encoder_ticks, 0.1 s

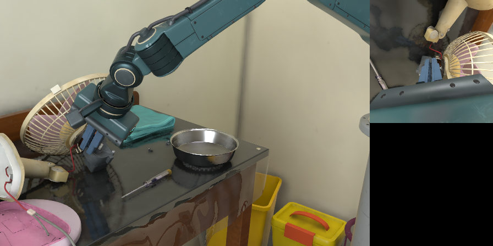R joints -17 59 70 37 30 -74, 648 37 70, 37 -44 -82, 81 -28 52, 5. Camera 537 856 426, -8 -93 -35, -100 7 4
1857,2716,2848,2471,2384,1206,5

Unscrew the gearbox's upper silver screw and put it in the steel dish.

1859,2717,2841,2472,2390,1363,7
